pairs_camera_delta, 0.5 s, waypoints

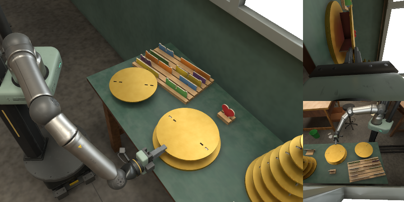R 48 195 1137, 80 -44 42, 2 -66 -75, 6. Base. Camera 1054, 0 -65 -76

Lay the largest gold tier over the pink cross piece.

position x=+0 y=+0 z=+0 rotation rx=-0.6 ry=-0.4 rz=+0.4 grip=+14 | base forward=+0 left=+0 turn_left=+0.0
